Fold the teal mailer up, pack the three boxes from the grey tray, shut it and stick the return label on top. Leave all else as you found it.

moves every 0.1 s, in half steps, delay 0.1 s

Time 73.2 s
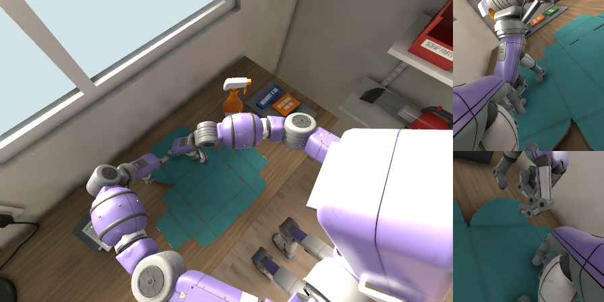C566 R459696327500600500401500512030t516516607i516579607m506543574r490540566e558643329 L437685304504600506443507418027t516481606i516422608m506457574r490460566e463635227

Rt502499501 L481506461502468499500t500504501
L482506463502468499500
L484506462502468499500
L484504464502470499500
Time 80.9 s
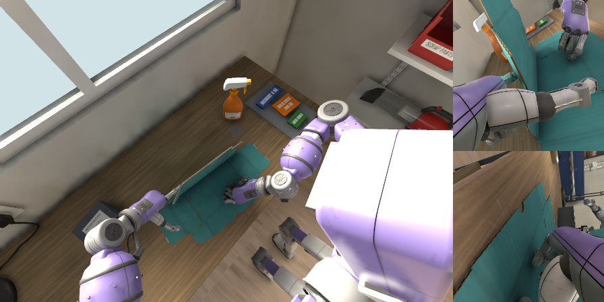C566 R507695296458573553422500438030t515516607i516578608m506543574r490540566e592648345 L450679273504600507445508417050t607471577i533353592m505460564r490462559e462631185

Rt511500499i500500501 L544524453t501499496i490496494e523496442
Ri500501500 L535530461i492497494e518494456
L525528471i498499498
Rt511499499 L516520482i506502503
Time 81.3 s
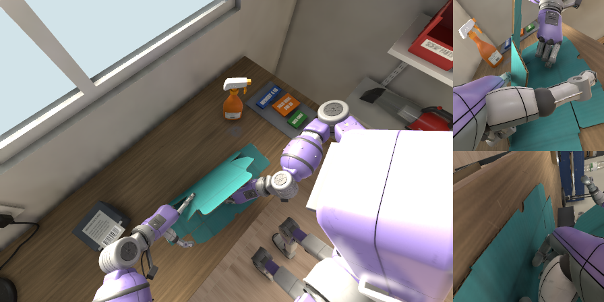C566 R507695296458573553422500438030t515516607i516579608m506543574r490540566e592647345 L460684262505600507444508417049t609469571i519349586m505460564r490462559e467629172

Ri500499500 L506512492i510502504
L497502503i510502504
R500524497 L469478525i510501501
L437458547i510503502
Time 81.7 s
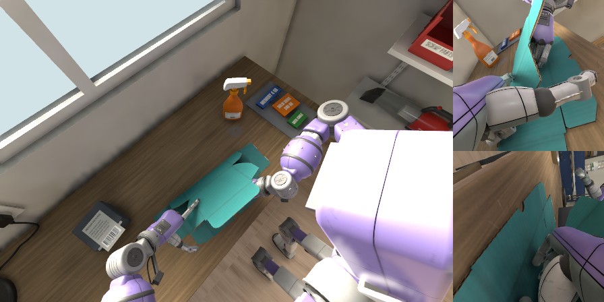C566 R507695296458573553422500438030t515516607i516579607m506543574r490540566e591647345 L461685261505600507444509417048t609469571i527352591m505460564r490462559e467630173

L415466544i506504505
L405486526i499506507
L399500497500494500500i491508510
Rt511498500 L405506472501488502500i489505506
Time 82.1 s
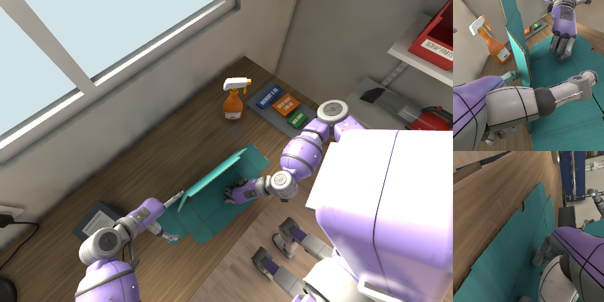C566 R507695296458574553422500438030t515516607i516579607m506543574r490540566e591647345 L446679269505600507444509418046t609469571i534356595m505460564r490462559e463631184

L426502452500490503500i493501500
R500522497 L457490442495496504500i499497496e503486482
R502510499i500499501 L510470450494502505500i502496496e513474453
R499492498 L559452464492506506500i503497498
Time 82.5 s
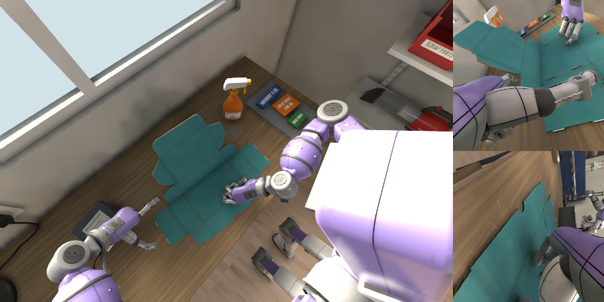C566 R507695296458574553422500438030t515516607i516579607m506543574r490540566e591647345 L430679260504600507449508414044t609469571i524359599m505460564r490462559e462631185

R492460499493508501500e487474506 L584446470491508505500
R481432502490516503500 L584448472491508505500
R469436507485524504500t495500500i500501499 L553468482494506502500i500499498
R465458508481528502500t492501500 L521488493
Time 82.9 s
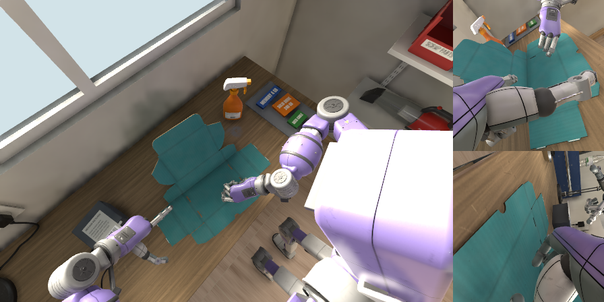C566 R506687296461576552419498442031t525514607i516578608m506543574r490540566e588642345 L445668253500600501444501417046t609469571i527356597m505460564r490462559e467626172

R475482505487520500500t492501500 Li500500499
Li500501501
hold
hold
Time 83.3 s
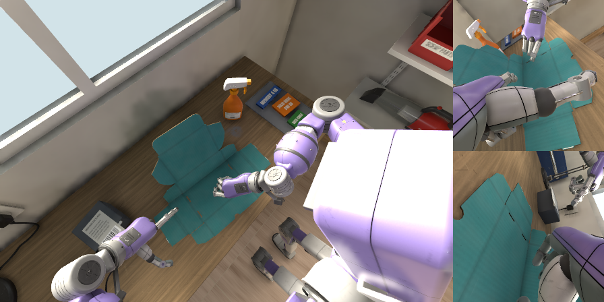C566 R501682297467580550411493454031t516515607i516579607m506543574r490540566e584642344 L447666252500600500443500418046t609469571i527356596m505460564r490462559e467625171

hold
hold
L501500502
hold
hold
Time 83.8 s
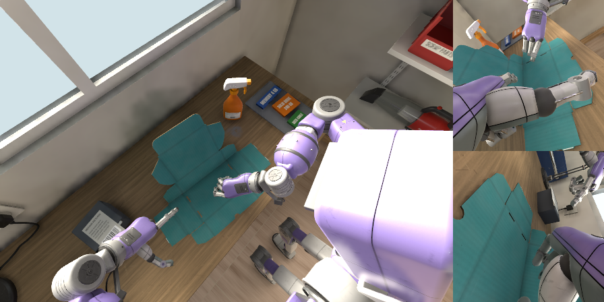C566 R501682297467580550412493454031t516515607i516579607m506543574r490540566e584642344 L447666252500600500443500418046t609469571i527357597m505460564r490462559e467625171

hold
B495501498
B484504491
B471508484
B466509481
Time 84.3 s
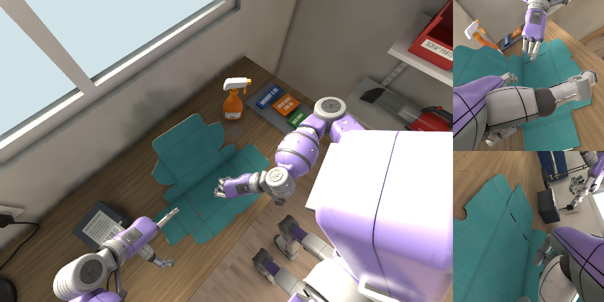C566 R503682297468580550411493455031t516515607i516579607m506543574r490540566e587642342 L449667252500600500443500418046t609469571i527357597m505460564r490462559e468625170

B471508484
B485504491
L497504505
hold
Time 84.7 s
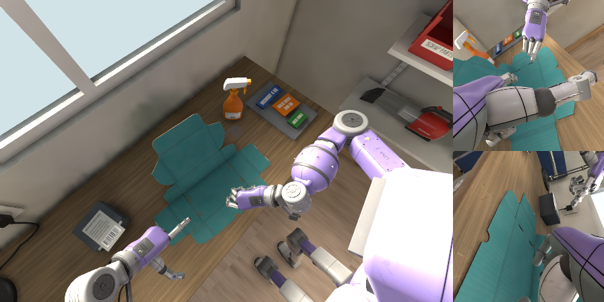C566 R513682288470580552409493459031t516515607i516579607m506543574r490540566e598642331 L456666246500600500439500421046t609469571i527357597m505460564r490462559e471625165

hold
hold
hold
hold
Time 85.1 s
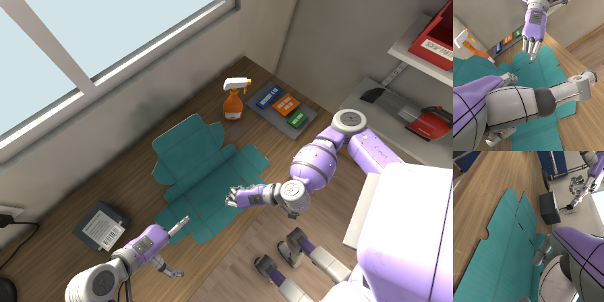C566 R512682289470580552409493459031t516515607i516579607m506543574r490540566e597642332 L456666247500600500439500421046t609469571i527357597m505460564r490462559e471625165

Lt495506510i496511511m501498508r500498507
Lt477521532i490536526m501498509
Lt450533545i490532523r500498505
Lt422534538m500498504
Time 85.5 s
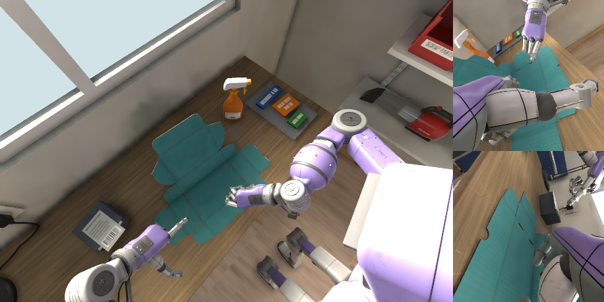C566 R512682289470580552409493459031t516515607i516579607m506543574r490540566e597642332 L456666247500600500439500421050t595484594i519379616m506458572r490461565e471625165

Lt434520520i498509504
Lt459508505
Lt485503500
Lt494502499
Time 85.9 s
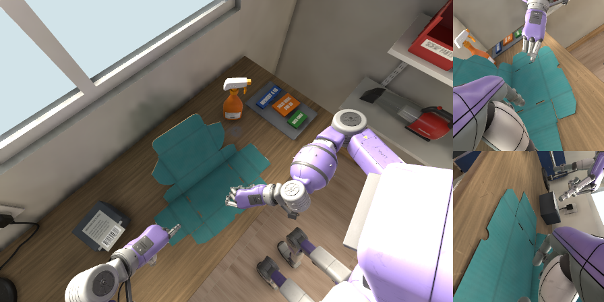C566 R512682289470580552409493459031t516515607i516579607m506543574r490540566e597642332 L456666247500600500439500421071t519511624i515394624m506456574r490460566e471625165

hold
R499500498 L501500502
R495500491493512501500 L508504522500502500500
R492498484484524503500 L517508546500504500500
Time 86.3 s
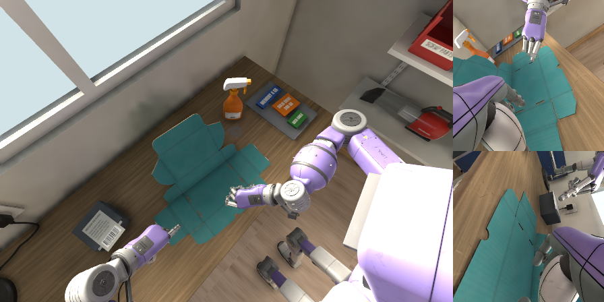C566 R512682289470580552409492460031t516515607i516579607m506543574r490540566e596643331 L456666247500600500439500421072t516513623i515394624m506456574r490460566e471625166

R489498478483530504500 L523510559500504500500
R489498478483530504500 L526510559498504501500
R488498476481530505500 L524508558498504501500
R488498476480530504500 L524508558500504500500
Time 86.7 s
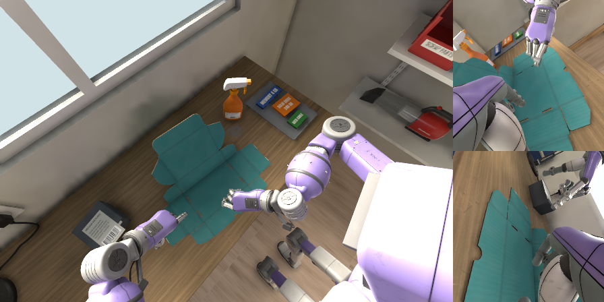C566 R510682285478585547403487479031t516515607i516579607m506543574r490540566e590647328 L460668258500600499437499423072t515513623i515394624m506456574r490460566e468627174

R488498479481530502500e463518474 L524510558500504500500
R489498480483530504500e464518472 L523510556500504500500
R489498478483530504500e466520471 L521510557500506500500
R491500476481530502500e466522468 L523510559
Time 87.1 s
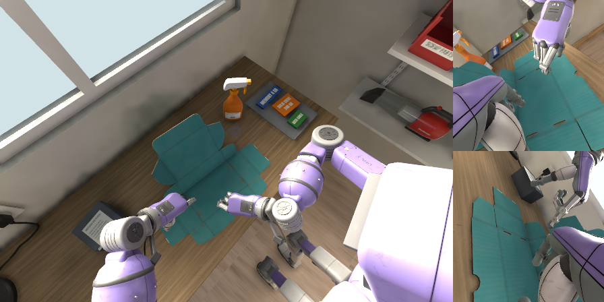C566 R508682280485591539402482503031t516515607i516579607m506543574r490540566e582652322 L466670270500600499434499425072t515513623i515394624m506456574r490460566e466629184

R489498478483530504500 L522516555501504502500
R489498478483530504500 L521524550501504502500
R488498479483530504500 L518530544500504500500e500508541
R489500480480530504500 L517536543e502510540
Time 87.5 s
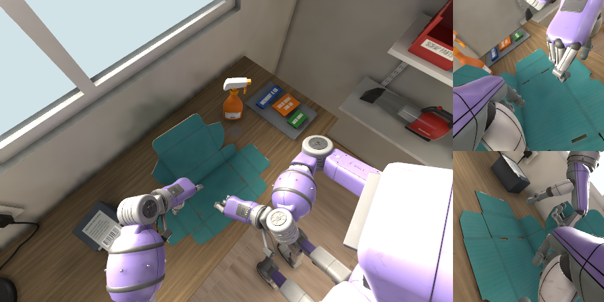C566 R505681274490596527407482531031t516515607i516579607m506543574r490540566e574658313 L471675283499600499431498427072t515513623i515394624m506456574r490460566e465631198

R491500479480530504500 L511562530500502500500e503520526
R491498479483530504500 L506590513
R489500478483530504500 L501578502
R491506479483528504500e482512468 L500542500
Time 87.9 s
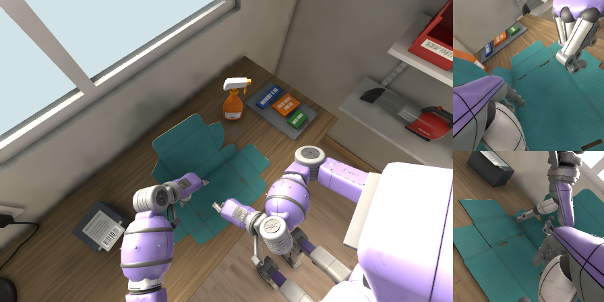C566 R504681270492598516416485551031t516515607i516579607m506543574r490540566e570662308 L473687288499600498430498428072t515513623i515394624m506456574r490460566e466635202

R494538484486522501500e497520477 L500524500501500502500
R498568488491514502500e513532484 L500520500
R501558494496508501500 L500520497
R500524500
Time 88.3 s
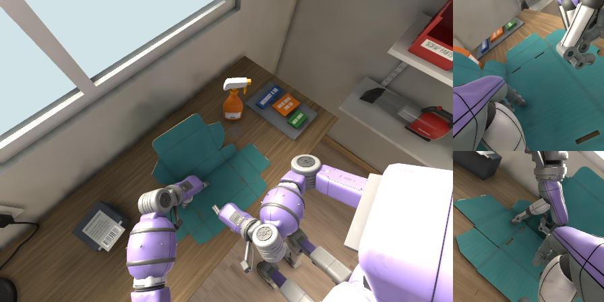C566 R502691265492599507426490567031t516515607i516579607m506543574r490540566e570668302 L473693289499600500430500428073t515513623i515394624m506456574r490460566e466638202

Lt500498500
Li500501500
R498500501 Lt500498501
Lt500496502
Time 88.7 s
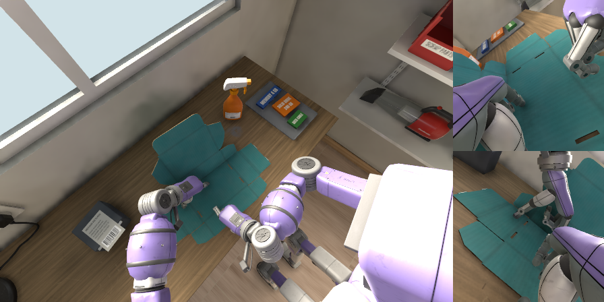C566 R502692265492599507426490567031t516515607i516579607m506543574r490540566e570668302 L473693289499600500430500428074t515513622i515393623m506456574r490460566e466638202

R497500503 Li500502501
R495500504 Lt500497501i500502501
L500520500
hold
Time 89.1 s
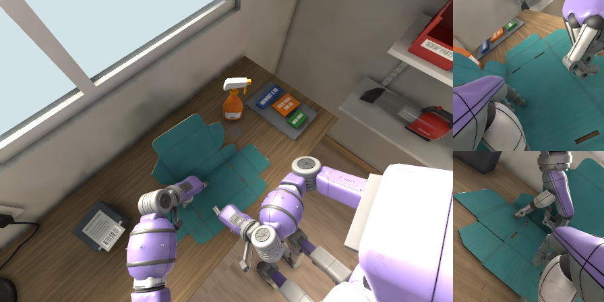C566 R502692266492599507426490567031t516515607i516579607m506543574r490540566e570668302 L473693289499600500430500428073t515513623i515394623m506456574r490460566e466638202

Lt499497501
Lt499496501
R497510503
R497526505
R495532507 Li499502500
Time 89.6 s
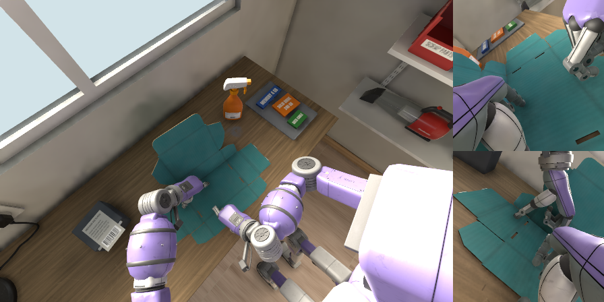C566 R502693266492599507426489567031t516515607i516579607m506543574r490540566e570668302 L473693289499600500430500428073t515513623i515394624m506456574r490460566e466638202

R494522508 Lt499495501
R492510509
R490508513 Li500504501
R490506516 Lt499494501i500506502
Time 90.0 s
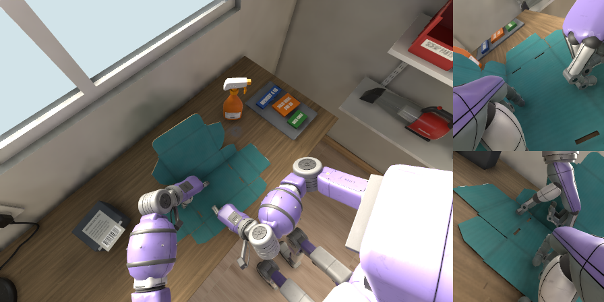C566 R501696267492599506426490567031t516516607i516579607m506543574r490540566e572669302 L473693289499600500430500428074t515513622i515393623m506456574r490460566e466638202

R488506517 Li500507502
R489504515 Li500509503
R492502512 Li500510504
R495496509 Li501512504
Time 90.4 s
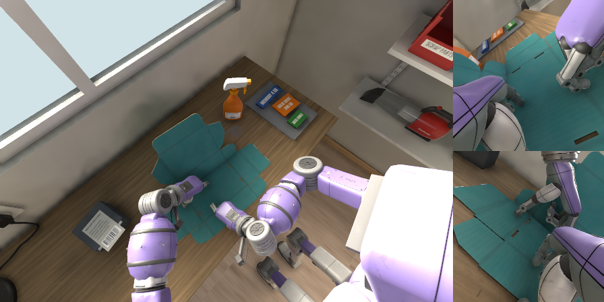C566 R499696269493600506426490567033t516513608i516579607m506543574r490540566e572669303 L473693289499600500430499428072t514512622i514393623m506456574r490460566e466638202

R495490507t499503499 Lt501496501
R495484507
R494480508 Lt501496501i501512503
R492476509t498504498e491482508 Li502512503
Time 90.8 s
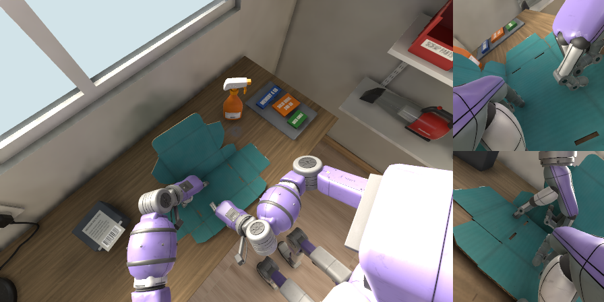C566 R499693269492599507426490567033t517513608i516579607m506543574r490540566e571668303 L473693289499600501430500428072t514512622i514395624m506456574r490460566e466638202

R487470513t498505497 Lt502496501
R486466517t499503498 Li502513503
R487470516t500499500 Lt502495501
R484474518t501498501 Li502514504
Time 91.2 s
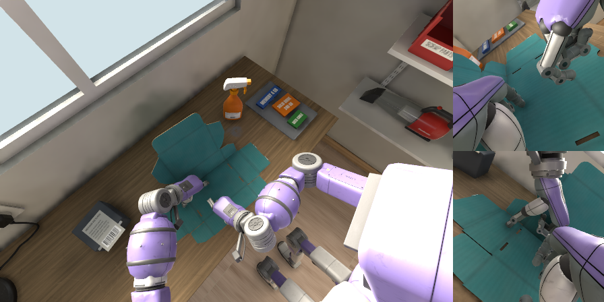C566 R497687272492599507426490567028t515518606i516579607m506543574r490540566e569665304 L473693289499600501430500428072t515512622i515395623m506456574r490460566e466638202

R481480521 Li502515504
R479484522 Li502514504
R482492520
R487504519
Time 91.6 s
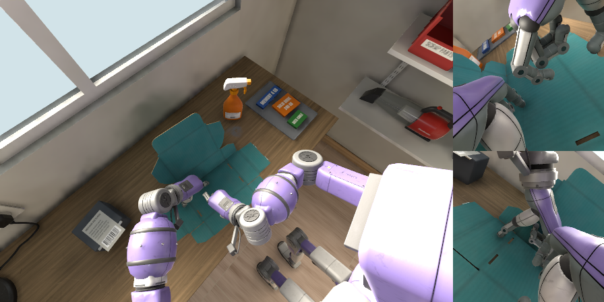C566 R493683276492599507426490567030t516516607i516579607m506543574r490540566e568662306 L473693289499600501430500428071t515512623i515395624m506456574r490460566e466638202

R495518522
R514524533
R543516552e557506544
R560502570e573500557
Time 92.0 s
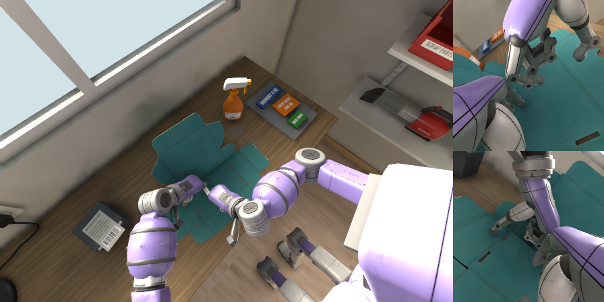C566 R495686282492599507426490567030t516516607i516579607m506543574r490540566e571663308 L473693289499600501430500428071t515512623i515395624m506456574r490460566e466638202

R560494575e574496555 Li502513503
R539496566e560494541
R506498552
R482504535
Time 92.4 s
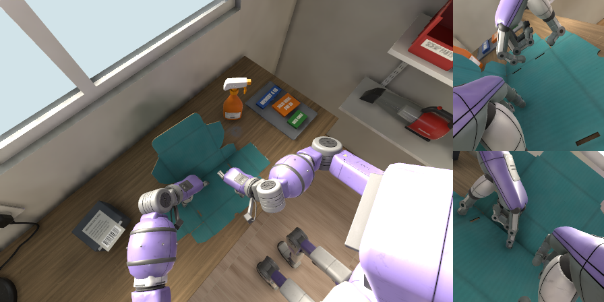C566 R506685296492599507426489567030t516516607i516579607m506543574r490540566e586662319 L473693289499600501431500428071t515511623i515396624m506456574r490460566e467638202

R478510526
R482512520
R489510512
R503496497
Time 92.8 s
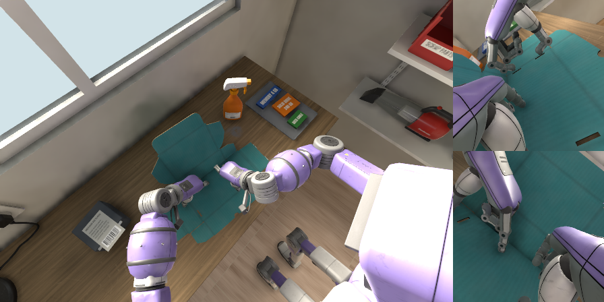C566 R502687302492599507426490567030t516516607i516579607m506543574r490540566e587662319 L473693289499600501431500428070t515511623i515396624m506456574r490460566e467638202

R529472476
R550456469500496500500
R556454480497490503500e529486523 Li502513503
R553464495495482504500
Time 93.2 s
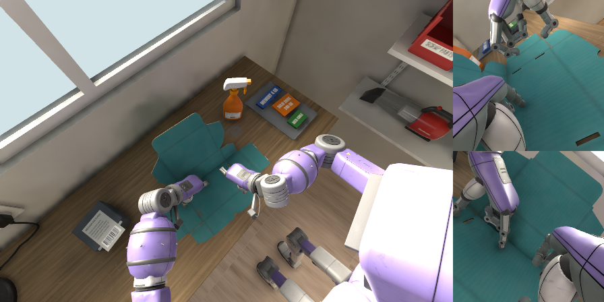C566 R509681297491599506425489565030t516516607i516579607m506543574r490540566e588661320 L473693289499600501431500428070t515511623i515396624m506456574r490460566e467638202

R546480506494476505500
R539494509492472506500 Li503514504
R536498512492470506500
R536500512492470506500 Li502513503
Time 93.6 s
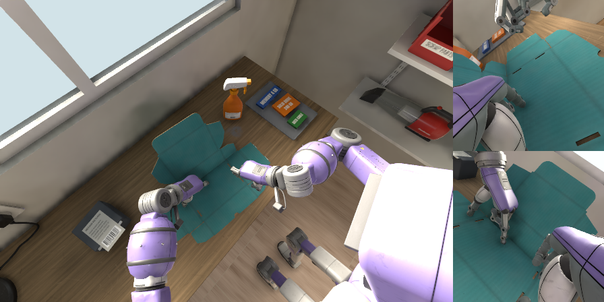C566 R519677297486599500415488551030t516516607i516579607m506543574r490540566e602660326 L473693289499600501431500428070t515511623i515396624m506456574r490460566e466638202

R536498512491470508500 Li502513503
R530500509492476506500
R515500506495488504500
hold
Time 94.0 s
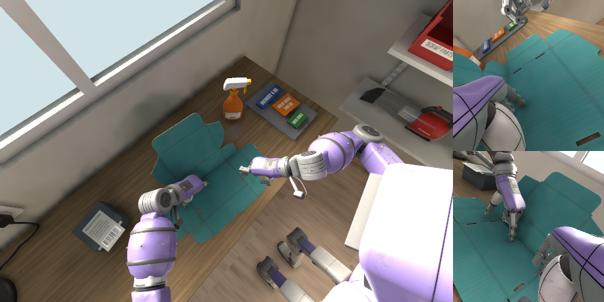C566 R526676299482598492407486535030t516516607i516579607m506543574r490540566e619658328 L473693289499600501431500428070t515511623i515396624m506456574r490460566e467638202

hold
hold
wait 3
R495500497
R476504471502510496500
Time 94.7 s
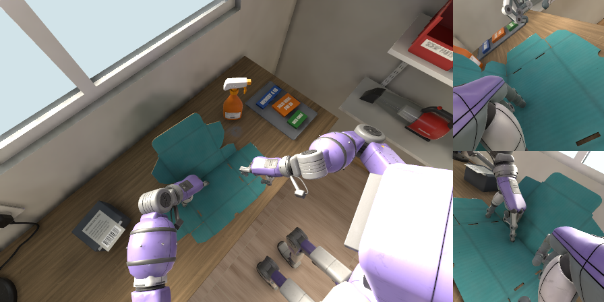C566 R526676299482598492407486534030t516516607i516579607m506543574r490540566e621658328 L473693289499600501431500428070t515511623i515396624m506456574r490460566e466638202

R456510440505520493500
R445512427508526494500e365524466
R443512425508526494500e365516453
R445510427508526494500e372506445
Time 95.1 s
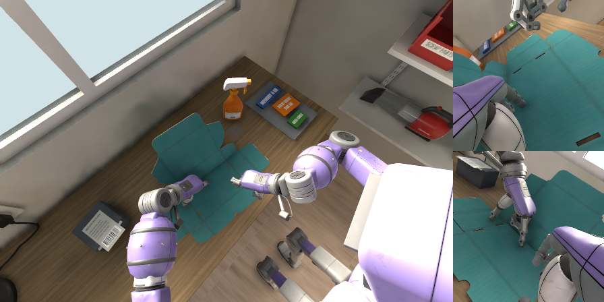C566 R517678287485599498413488547030t516516607i516579607m506543574r490540566e602662324 L473692289499600501431500428070t515511623i515396624m506456574r490460566e466638202

R445512424506526492500e374480448
R446516425506524492500e384456453
R448526431506524495500e398450452
R465550454505516496500e443482459
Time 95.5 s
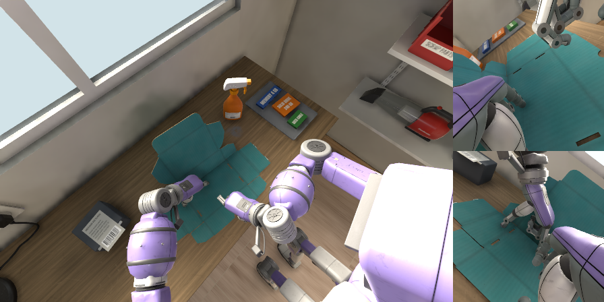C566 R505681271491599505422490562030t516516607i516579607m506543574r490540566e575658314 L473692289499600501431500428070t516511623i515396624m506456574r490460566e467638202

R482568476503508497500e483516473
R495550491e501520489
R499520498
hold
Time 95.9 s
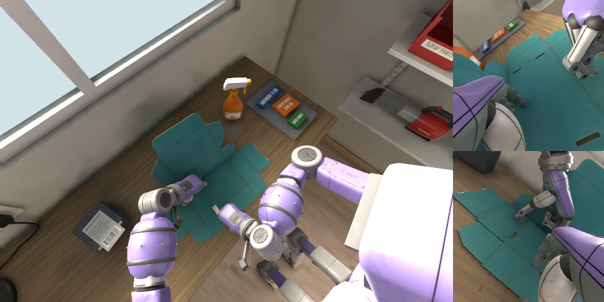C566 R502692266492599508426489567030t516516607i516579607m506543574r490540566e567658307 L473692289499600501431500428070t515511623i515396624m506456574r490460566e467638202

hold
hold
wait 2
R497518503
R495532507
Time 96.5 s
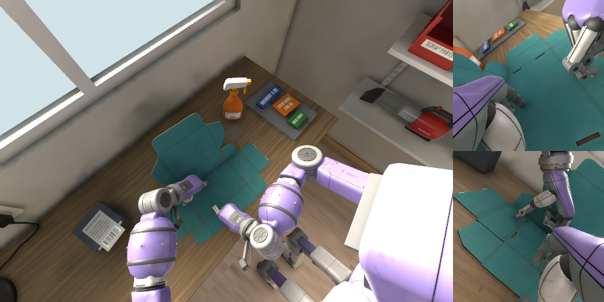C566 R502692266492599507426489566030t516516607i516579607m506543574r490540566e567658308 L473692289499600501431500428070t515511623i515396624m506456574r490460566e467638202

R494528508 Li501513503
R492512509
R490506510
R489506512t500499500 Lt501497500i502513503
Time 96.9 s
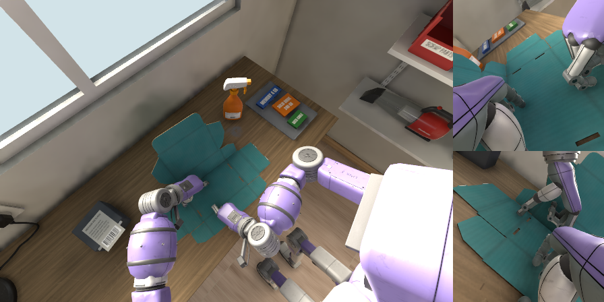C566 R501696268492599507426490566030t516516607i516579607m506543574r490540566e569660308 L473692289499600501431500428070t515511623i515396624m506456574r490460566e467638202

R486506514
R486506517
R489502515
R492500512t500503499
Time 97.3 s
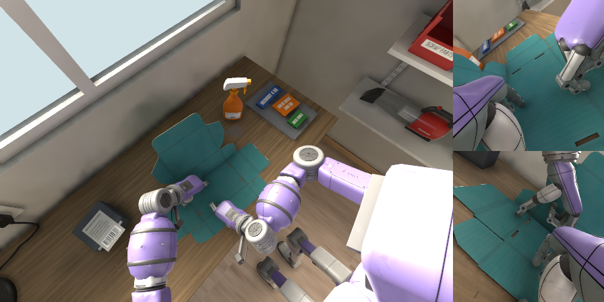C566 R499696269493600506426490566034t516512608i516579607m506543574r490540566e569659308 L473693289499600501431500428070t514511622i514396624m506456574r490460566e467638202

R492494509t499504499
R494488508t499505498
R492482509t498506497 Li503513504
R490478510t498507497e495482507 Lt502497501
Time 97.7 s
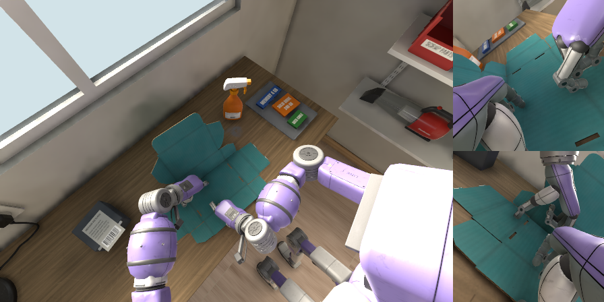C566 R499694270493599507426490566034t517512609i516579607m506543574r490540566e569659308 L473693289499600501431500428070t514511622i514396624m506456574r490460566e467638202

R487472513t498507497 Li504513503
R486468517t498507496 Lt504497501i504512503
R482466522t497507496 Li504511503
R479470525t497507495
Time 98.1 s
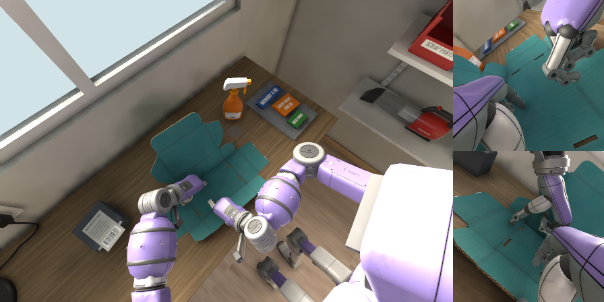C566 R498689271493599507426490566032t517514608i516579607m506543574r490540566e568656309 L473692290499600501431500428069t514511622i514398625m506456574r490460566e467638202

R476474528 Li505510502
R475480529 Lt504498500i505510502
R476490528 Lt505498500i505510503
R482498525
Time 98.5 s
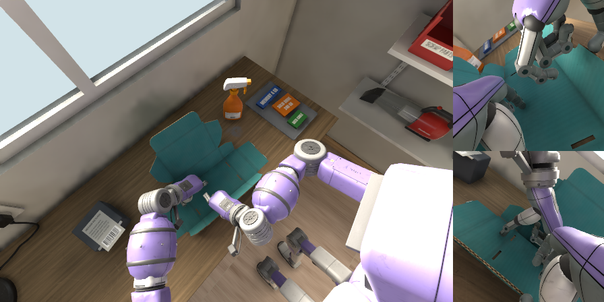C566 R494683276492599507426490566026t515520605i516579607m506543574r490540566e567652311 L473692290499600501431500428068t515510622i515398624m506456574r490460566e467638202

R489514527t499499499
R501528533t499498500
R531524550t499497500e546506537 Li505510502
R555508566t500497500e569498555
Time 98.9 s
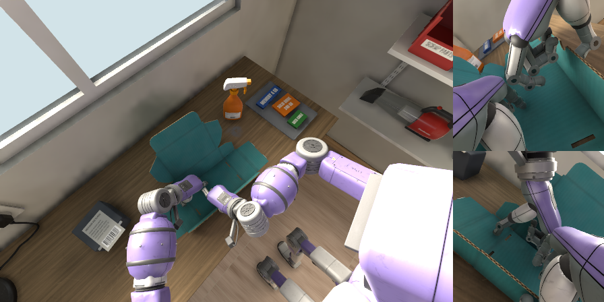C566 R494686281493599507426490566027t515519606i516579607m506543574r490540566e569653312 L473692290499600501431500428068t515510622i515398625m506456574r490460566e467638202

R562496578e580492559
R549490579t499498499e576490551 Li504512503
R519492564t498499499e548486533 Li504513504
R491500546
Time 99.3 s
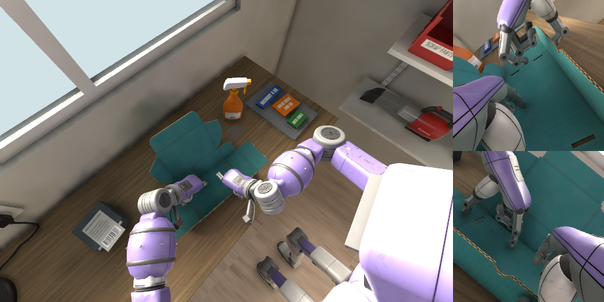C566 R505686295492599507426489566031t517515607i516579607m506543574r490540566e584652323 L473692290499600501431500428068t516510622i515398625m506456574r490460566e467638202

R480506535 Li504510502
R480512529
R485512520t497501499 Li504507501
R495504509 Li504505501
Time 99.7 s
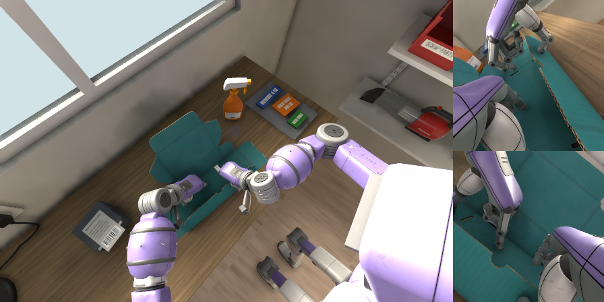C566 R502687301492599507426490567031t517515607i516579607m506543574r490540566e586651325 L473692290499600501431500428066t516510622i516401626m506456574r490460566e467638202

R520482489 Li503503501
R542460473 Li503502500
R555452475497494503500 Li503501500
R555456488495486504500 Li503500500
